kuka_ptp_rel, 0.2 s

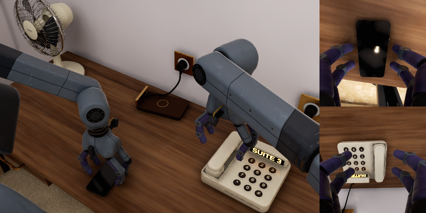R joints 96 30 -90 98 96 -92 -22, 640 -24 192, 0 0 -100, 0 100 0, 89, tips 22 -54 176, 22 54 176, -22 55 176, -22 -54 176. L joints -38 124 12 116 -76 52 -43, 470 288 26, 0 0 -100, 18 -98 0, 84, tips 22 52 176, 22 -52 176, -22 -52 176, -22 52 176. Torso joints 554. Camera 28 -284 874, 60 47 -65, 59 -81 -4

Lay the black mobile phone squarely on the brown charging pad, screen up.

R: PTP_REL {A1 -0.01, A2 -0.03, A3 -0.01, A4 -0.05, A5 0.00, A6 0.00, A7 -0.02}
R: GRIP(89.5)
L: PTP_REL {A1 -0.78, A2 0.16, A3 0.09, A4 -0.30, A5 -0.20, A6 -0.54, A7 0.03}
L: GRIP(61.2)
L: SET_thumb({thumb_x 0.0, thumb_y -8.0, thumb_z 0.0})
L: SET_index({index_x 0.0, index_y 8.0, index_z 0.0})
L: SET_middle({middle_x 0.0, middle_y 8.0, middle_z 0.0})
L: SET_ring({ring_x 0.0, ring_y -8.0, ring_z 0.0})
